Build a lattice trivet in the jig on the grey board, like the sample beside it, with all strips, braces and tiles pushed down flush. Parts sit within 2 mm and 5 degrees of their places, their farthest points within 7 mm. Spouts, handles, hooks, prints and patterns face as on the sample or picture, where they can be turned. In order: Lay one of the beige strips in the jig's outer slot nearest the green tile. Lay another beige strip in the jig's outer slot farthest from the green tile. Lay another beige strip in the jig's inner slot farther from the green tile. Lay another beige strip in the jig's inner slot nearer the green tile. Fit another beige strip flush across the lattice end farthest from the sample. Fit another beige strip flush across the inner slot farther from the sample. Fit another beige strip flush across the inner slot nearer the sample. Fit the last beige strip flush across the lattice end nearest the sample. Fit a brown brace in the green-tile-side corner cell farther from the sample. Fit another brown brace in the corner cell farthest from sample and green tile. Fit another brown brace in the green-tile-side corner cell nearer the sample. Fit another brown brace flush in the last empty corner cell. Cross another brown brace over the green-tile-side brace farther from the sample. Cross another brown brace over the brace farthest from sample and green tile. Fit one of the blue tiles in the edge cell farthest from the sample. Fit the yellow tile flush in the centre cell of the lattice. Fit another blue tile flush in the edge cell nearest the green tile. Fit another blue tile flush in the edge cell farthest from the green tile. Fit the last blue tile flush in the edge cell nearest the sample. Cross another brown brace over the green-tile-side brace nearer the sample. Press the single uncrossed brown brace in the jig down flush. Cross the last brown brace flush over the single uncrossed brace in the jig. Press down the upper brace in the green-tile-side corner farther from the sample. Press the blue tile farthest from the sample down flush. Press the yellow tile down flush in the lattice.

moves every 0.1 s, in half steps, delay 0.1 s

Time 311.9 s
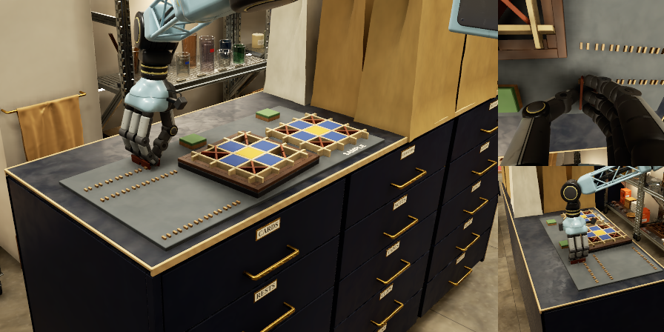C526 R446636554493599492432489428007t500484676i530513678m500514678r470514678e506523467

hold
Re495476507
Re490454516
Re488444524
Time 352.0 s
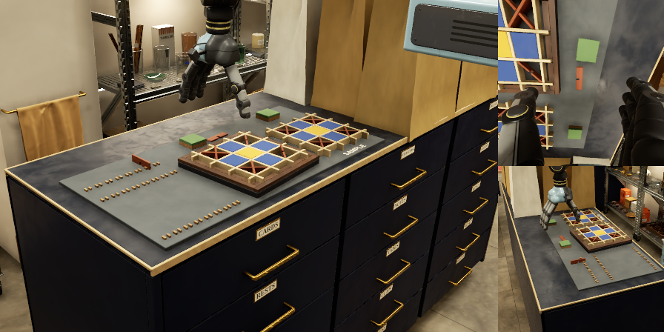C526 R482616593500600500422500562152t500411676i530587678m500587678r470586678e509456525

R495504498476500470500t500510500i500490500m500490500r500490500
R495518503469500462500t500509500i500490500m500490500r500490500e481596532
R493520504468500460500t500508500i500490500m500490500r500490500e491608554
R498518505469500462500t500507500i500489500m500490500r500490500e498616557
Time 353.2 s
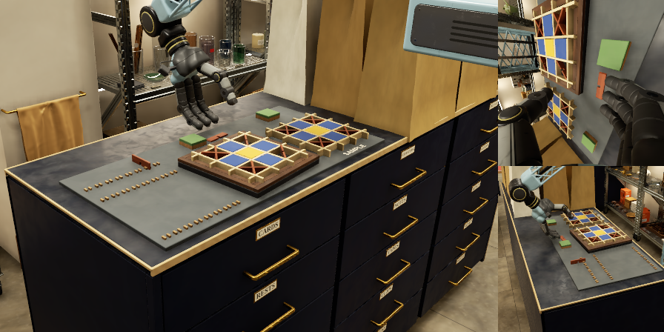C526 R482625593554573458443568546085t500439676i530547678m500547678r470547678e511516547

Rt500511500i500495500m500495500r500495500
Rt500510500i500497500m500496500r500496500
Rt500510500
Rt500501500i500498500r500499500
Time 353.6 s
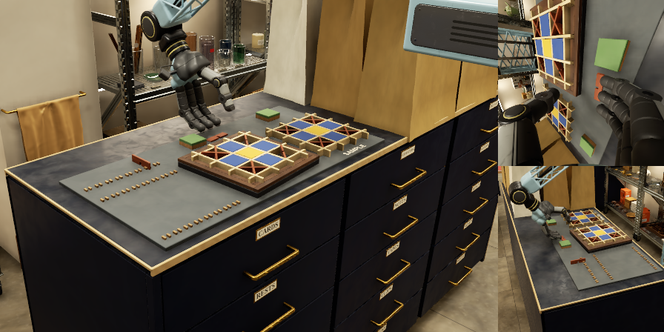C526 R482626593553573457443568546067t500451676i530541678m500541678r470542678e512518548

Rt500506499i500495499m500496499r500495499
R500502500t500502500i500499500m500500499r500499500
R497506499t500505500
R496510500t500506500i500499500m500498500r500498500
R496512502t500502500i500502500m500501500r500501500
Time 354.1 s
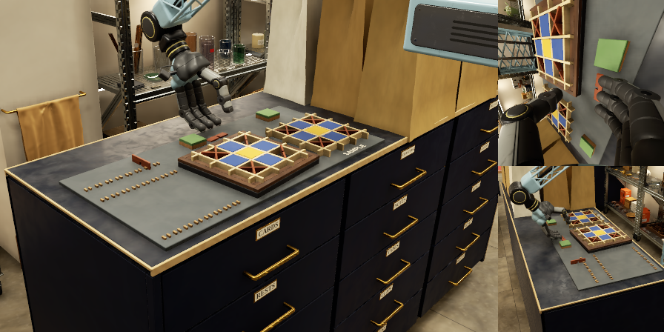C526 R482627592553573457443568546062t500455676i530539678m500540678r470540678e513520548

R498510501t500501500i500501500
R500510500
R500512500
R501512502
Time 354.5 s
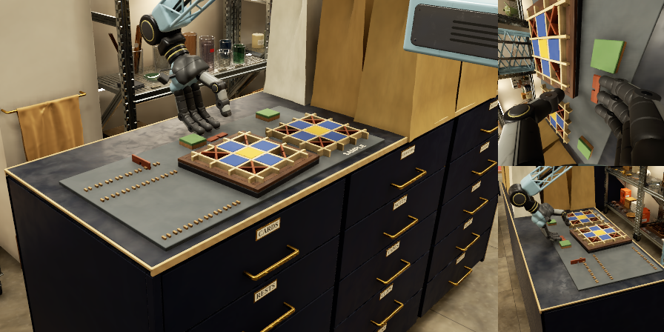C526 R481629593553573457443568546060t500457676i530540678m500540678r470540678e514523549

R501510502
R500508500
R500506500
R500506500
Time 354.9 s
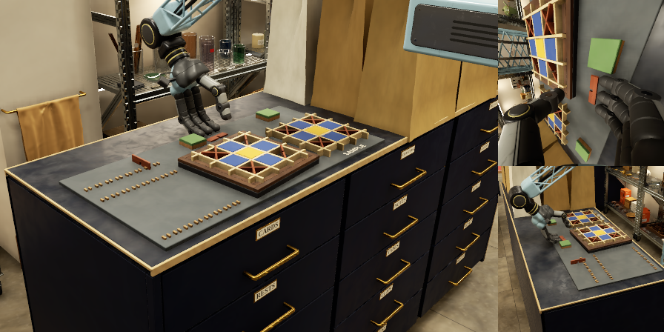C526 R481631593553573457443568546060t500457676i530540678m500541678r470540678e515525549

R500508500
R500500500
R502498499i500502500m500501501
hold
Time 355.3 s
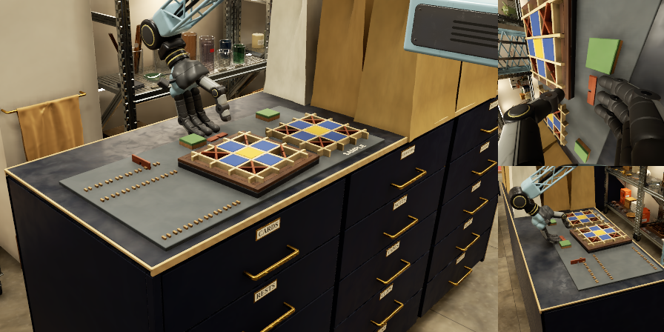C526 R481631593553573457443568546060t500457676i530540678m500540678r470540678e515525549

Ri500501500
hold
hold
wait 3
R504500498
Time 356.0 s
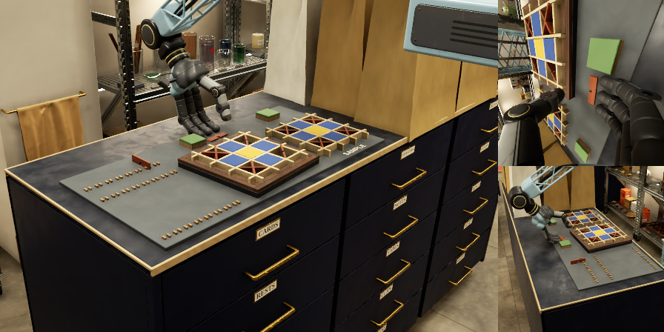C526 R481631593553573457443568546060t500457676i530540678m500540678r470540678e515525549

R506500495
R508500494
R510500493
R510500493
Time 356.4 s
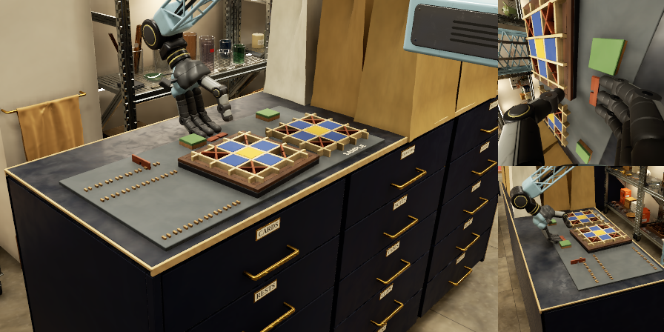C526 R483631592553573457443568546060t500457676i530540678m500540678r470540678e513522548

R510500493
R510500493
R508500494
R510500493
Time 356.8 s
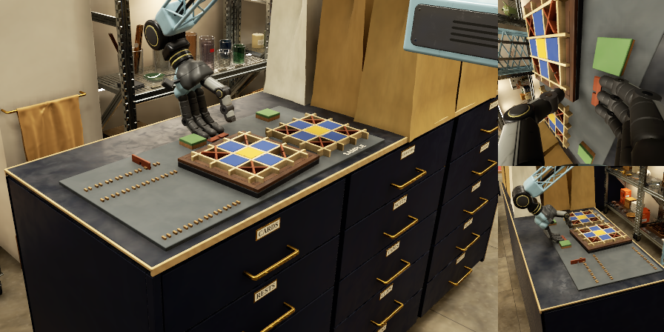C526 R484631590553573457443568546060t500457676i530540678m500540678r470540678e512518546

R509500491
R510500493m500500499
R508500494
R508500494
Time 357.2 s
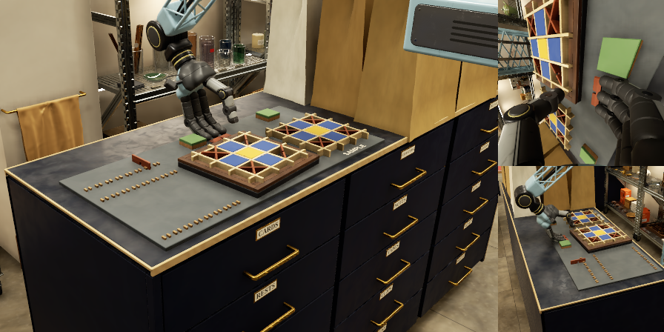C526 R486631589553573457443568546060t500457676i530540678m500540678r470540678e510515545

R510500493
R510500493m500500501
R510500493
R508500494
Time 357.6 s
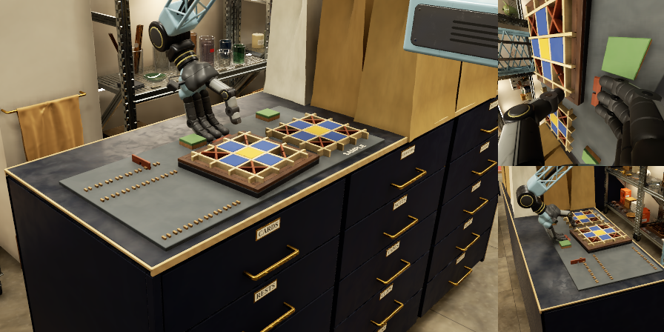C526 R488631587553573457443568546060t500457676i530540678m500540678r470540678e509512544

R508500494
R510500493
R510500493
R510500493
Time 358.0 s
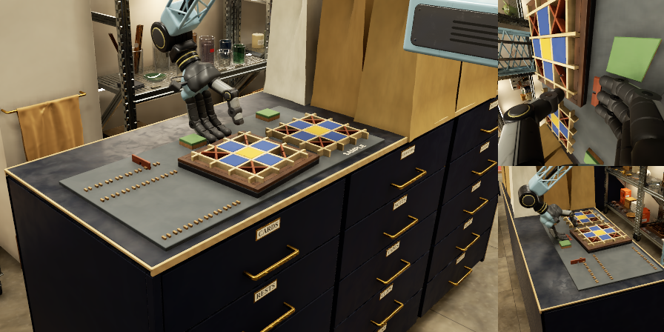C526 R490631586553573457443568546060t500457676i530540678m500540678r470540678e508510543

R508500494m500501500
R508500494
R508500494
R508500494
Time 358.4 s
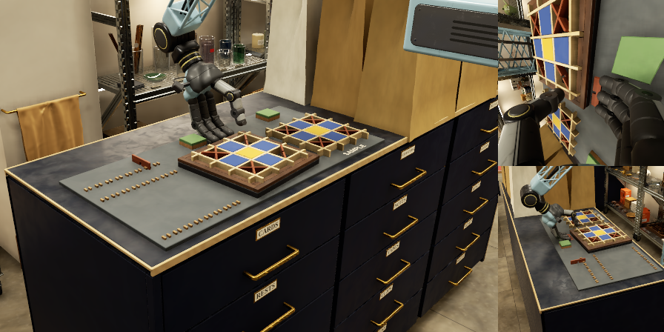C526 R491631585553573457443568546060t500457676i530540678m500540678r470540678e508508542

R507500496
R505500497
hold
hold
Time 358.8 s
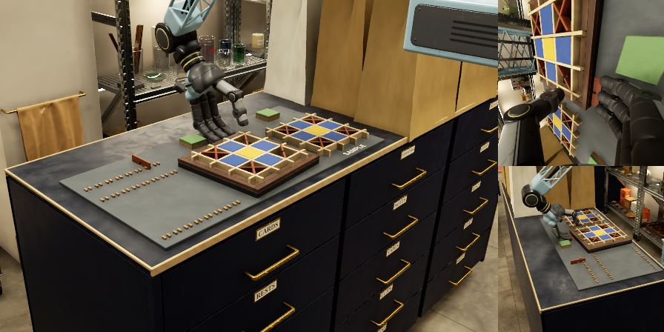C526 R492631584553573457443568546060t500457676i530541678m500541678r470541678e508507541

R504502498
R504502495
R504500495500500500500i500499500
hold
Rm500499500
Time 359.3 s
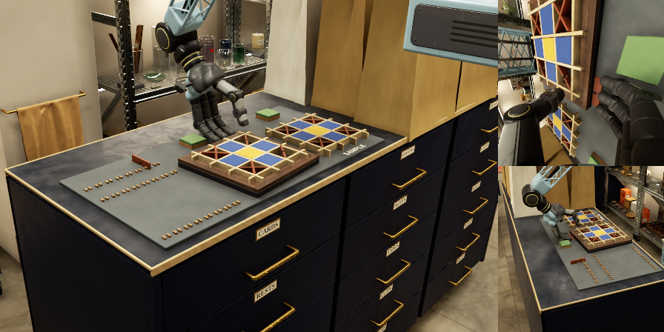C526 R492631584553574458443568546061t500457676i530542678m500542678r470542678e507506541

R504502498
Ri500498500r500498500
R504502495m500498500
Ri500497500
R506500495
R504498495
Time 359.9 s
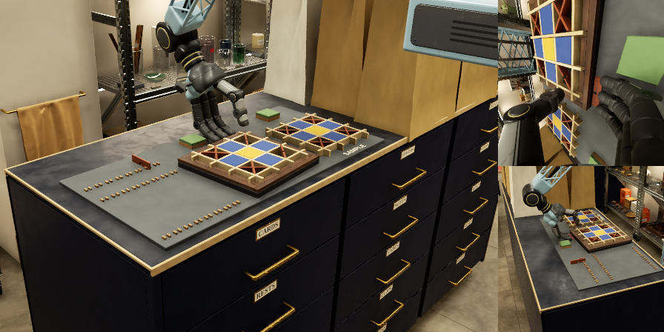C526 R492631584552574458442567546061t500457676i530542678m500542678r470541678e507505541

R504496495m500497499r500497500
R504496495
R504494495i500495499m500496499
Rr500496499
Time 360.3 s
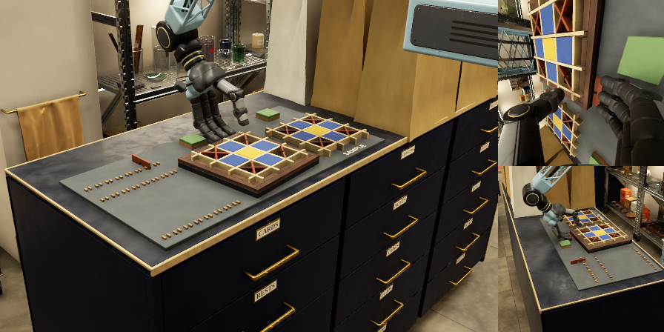C526 R492631584552574458442567546061t500457676i530542678m500542678r470542678e507504540

R507496496m500496500
R506496495m500496500r500496499
R508496494i500495500
R508496494i500495500m500496500r500496500
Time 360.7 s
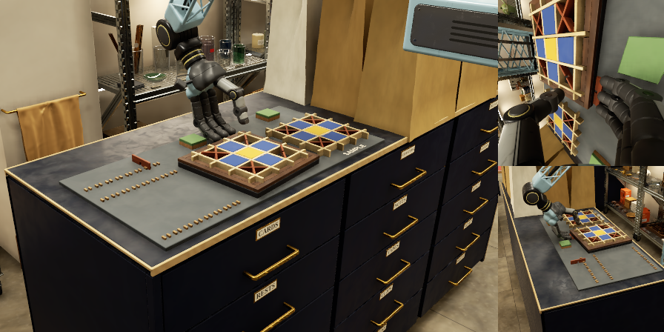C526 R492630584552574458442567546060t500457676i530542678m500541678r470541678e507503540

Ri500495500
R508500494r500498500
R508500494
R508500494i500499501m500501501r500502501
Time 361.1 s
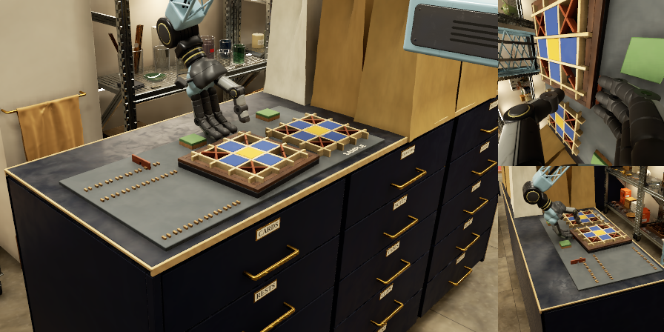C526 R493628583552574458442567546057t500457676i530537677m500537677r470537678e507502540

Ri500502501m500503501r500503501
R505500497i500503501m500504501r500504501
R505500497i500504500m500505501r500505501
R505500497i500505500r500505501
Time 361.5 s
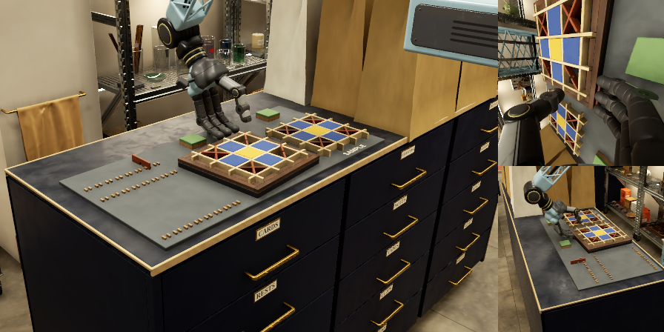C526 R494628583553574458443568546056t500457676i530536678m500536678r470537678e507501539

R504500498i500505500m500505501r500506501
R504502498i500505500m500505500
R504502495m500505500r500505500
R506504495m500505500r500505500
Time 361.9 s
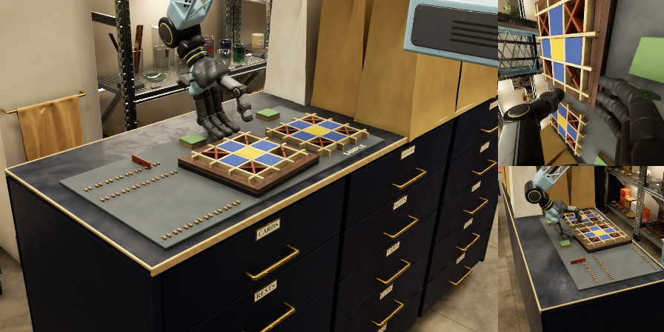C526 R495627582553574458443568546059t500457676i530539678m500539678r470539678e506500539

R506504495i500503501
Ri500503501m500504501r500504501
R505504497r500504501
R505502497
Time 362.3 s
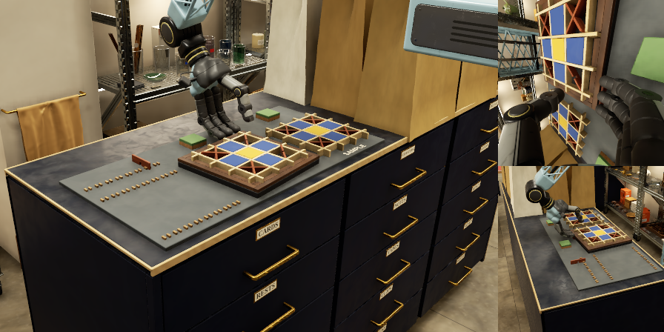C526 R495627582553574458442567546060t500457676i530541678m500541678r470541678e506499539

R504500498
R502498499
R502494499
R500490500m500501500r500501500
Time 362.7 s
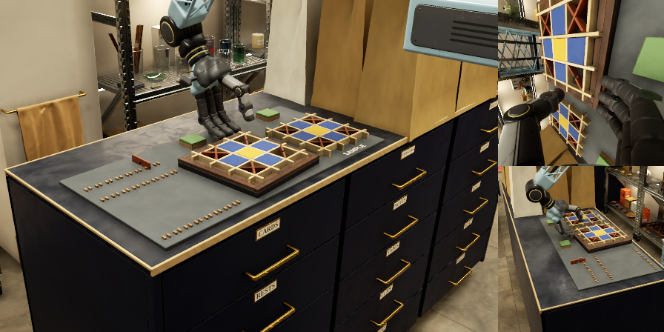C526 R496627581553574458442568546062t500457676i530542678m500542678r470543678e506498538

R498488501i500499500m500499500r500499500e496498493
R496488502i500498500m500497500r500497500
R496488502
R497488504
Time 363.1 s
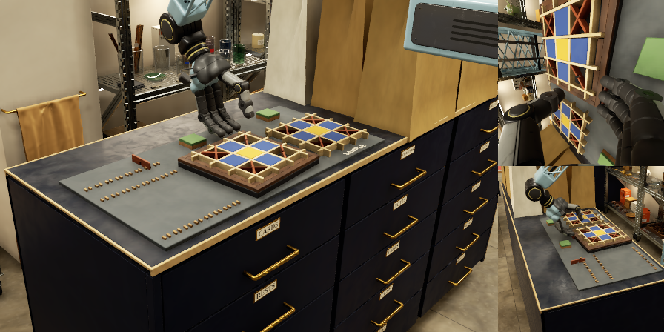C526 R495624581553573457443568546062t500457676i530542679m500542679r470542679e506497538

R497488504
R496492502
hold
hold
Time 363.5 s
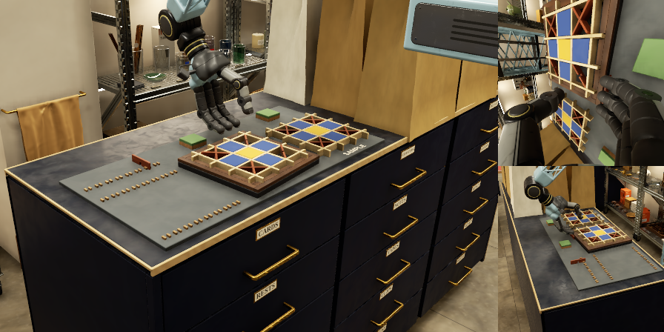C526 R495622582553573457443568546061t500457676i530542679m500541679r470541679e506496538

hold
R493490486503500505500
R485482470508500512500
R475482455513500516500
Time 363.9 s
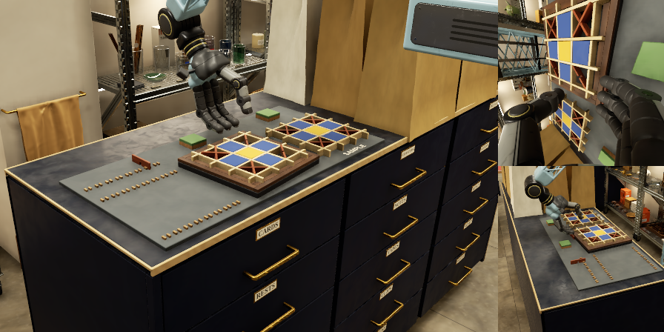C526 R493621579550576459440565547060t500457676i530542679m500541679r470541679e505491535

R473492447516500519500
R470504446517500520500
R472514449517500520500
R479530459514500520500
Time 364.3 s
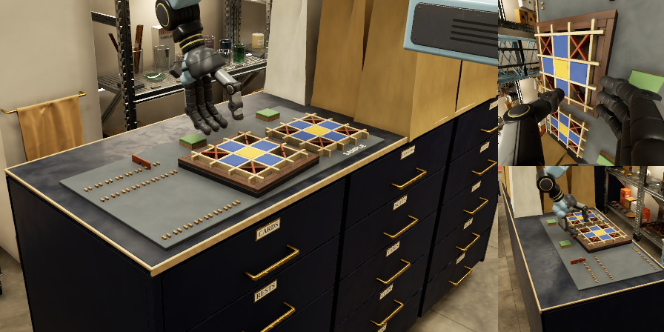C526 R487622569539586468433550554060t500457676i530541679m500541679r470541679e502477524

R486546473513500516500e492492471
R494550488e492518484
R498544496
R500524500
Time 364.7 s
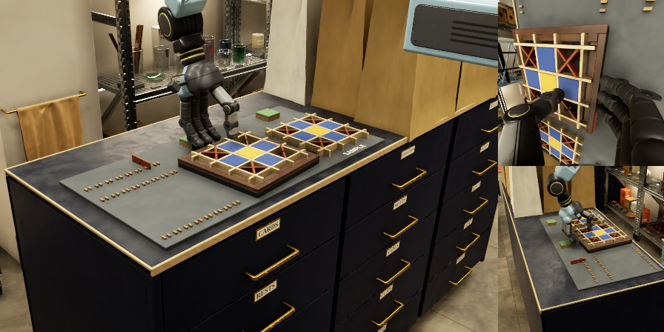C526 R485631565533590473430543557060t500457676i530541679m500541679r470541679e500479520

hold
R502500499
R500500500
R501500502
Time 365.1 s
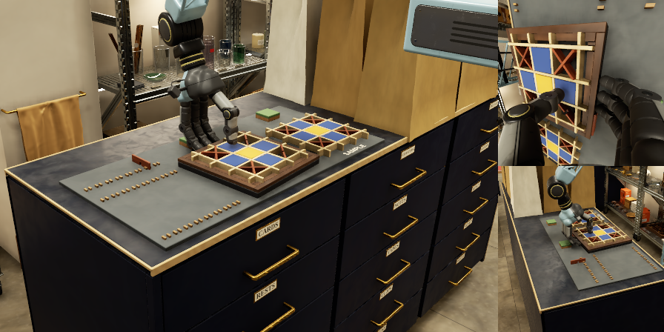C526 R485632565533591473429542557060t500457676i530541679m500541679r470541679e500480520

R506500508
R512500514
R514500520
R517500520
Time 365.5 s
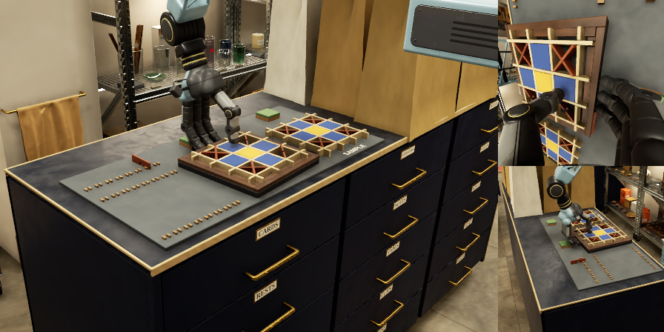C526 R487632568533591473429542557060t500457676i530541679m500541679r470541679e501480522

R516500519
R516500519
R515500521
R515500521
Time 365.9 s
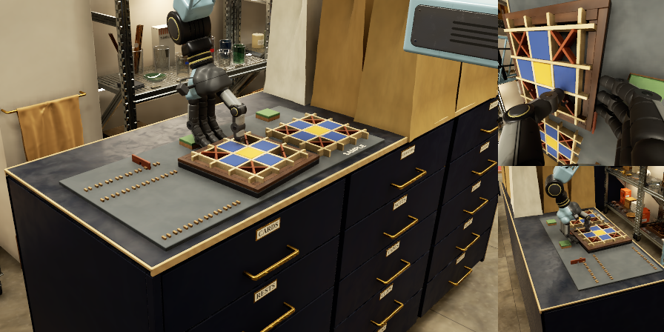C526 R490632572533591473429543557060t500457676i530541679m500541679r470541679e502480525

R514500520
R516500519
R516500519
R515500521
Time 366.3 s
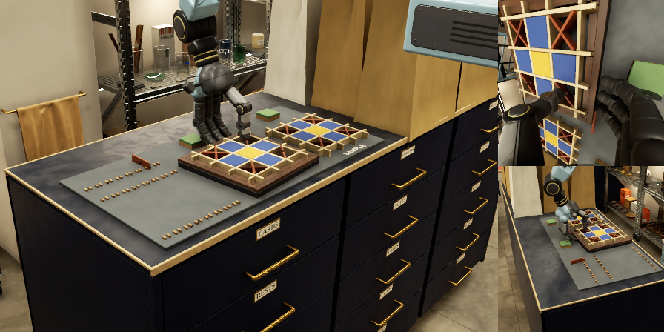C526 R493632576533591473429543557060t500457676i530541679m500541679r470541679e503480528

R514500520
R514500518e503502505
R506498508
R498496501
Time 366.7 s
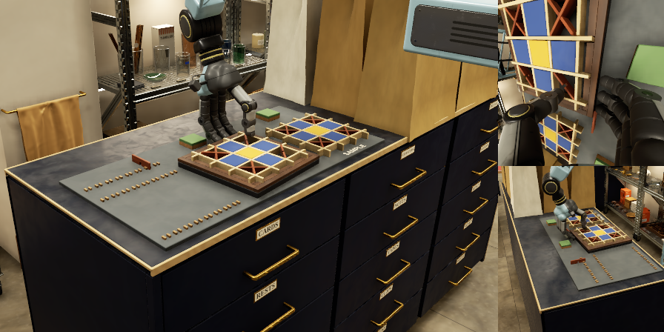C526 R496632579533591473429542557060t500457676i530541679m500541679r470541679e504480530

R495492498
R497490499
R500484500
R502480499
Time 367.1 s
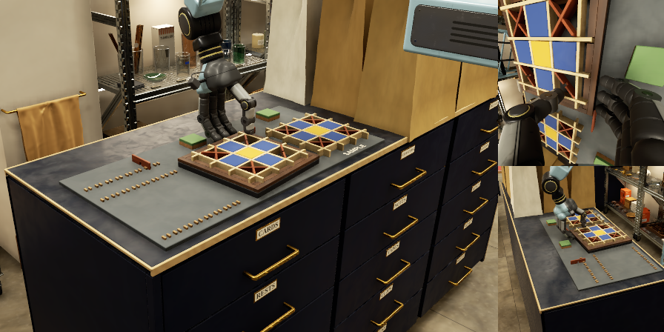C526 R495630579533591473429542557060t500457676i530541679m500541679r470541679e504479529

R500472500
R500468500
R501476502
hold
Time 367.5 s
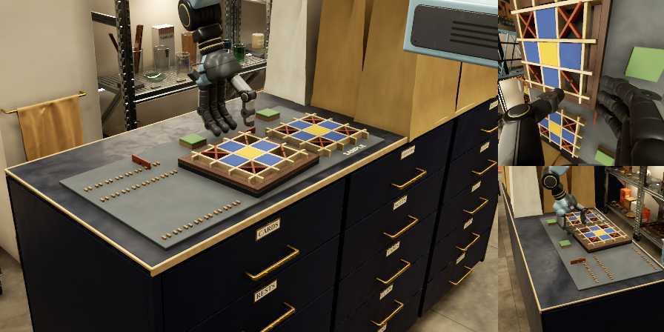C526 R495625579533591474429542557060t500457676i530541679m500541679r470541679e505475529

hold
hold
R503484505502500504500t500503500i500496499m500496499r500496499
R507470514506500508500t500507500i500492499m500492499r500492499
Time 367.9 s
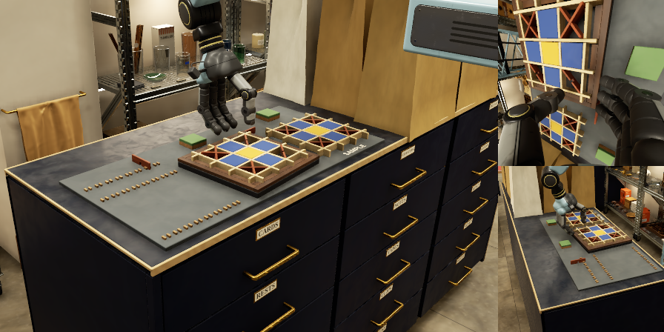C526 R495624579533591474429542557059t500458676i530541678m500540678r470540678e505473528

R514472527513500516500t500510500i500490500m500489500r500489500
R520486535517500520500t500512500i500489500m500488500r500489500
R521494541519500524500t500512500i500488500m500488500r500489500e524448512
R519498542520500526500t500512500i500488500m500489500r500489500
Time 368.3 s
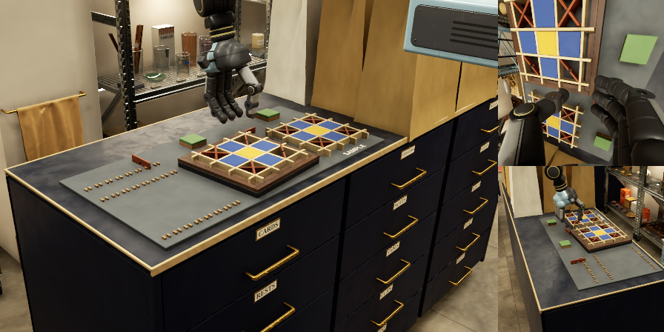C526 R498620586520597484425526560034t500469676i530528678m500527678r470528678e509462530

R521506541520500526500i500493500m500494500r500493500
R522512538520500526500t500506498i500498499m500497499r500497499
R519524533520500526500t500501500i500499500m500499500r500499500
R514532524519500524500t500503500i500496500m500496500r500496500
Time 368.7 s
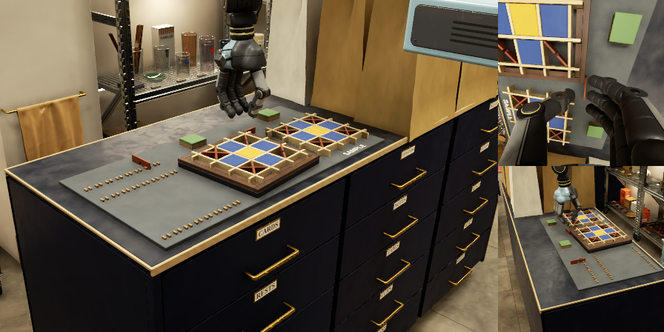C526 R501622593504600496422506562020t500478675i530522678m500521678r470521678e515456536

R510536515515500517500t500503501
R505536509t500502500i500499500m500499500r500499500
R501524502502500504500t500510496i500495498m500495498r500495498
R497510499t500501500i500499500m500499500r500499500
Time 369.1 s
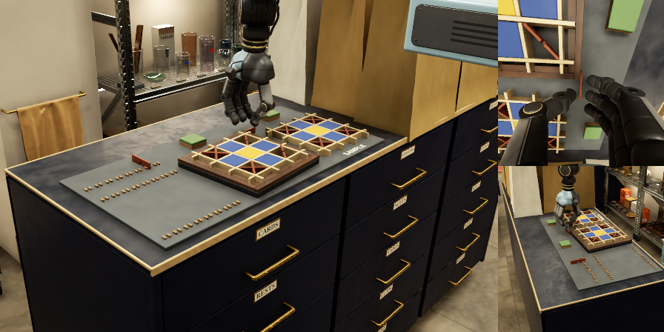C526 R503629596495600504422493562015t500480676i530519678m500518678r470518678e523454547

Rt500503499i500498500m500498500r500498500
Rt500506498i500497499m500497499r500497499
Rt500498502i500500501m500501501r500500501
R501504497t500497502i500501501r500501501
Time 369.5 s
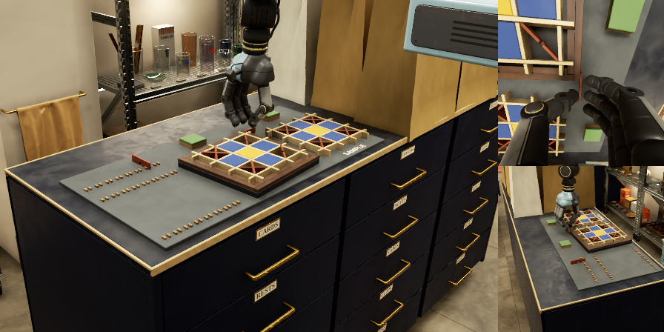C526 R503630596494600504422493562006t500486674i530515677m500515677r470515677e524455549

R504506494t500495502m500502501
R505510493
R504510494
R502510495
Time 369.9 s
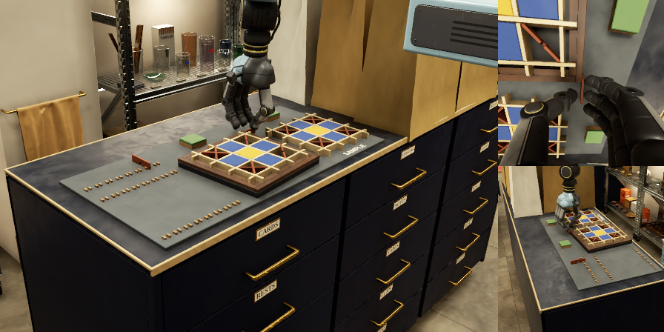C526 R503631595494600504422493562012t500481676i530517678m500517678r470517678e524456549

R501510497
R499512498
R500512500
R500512500
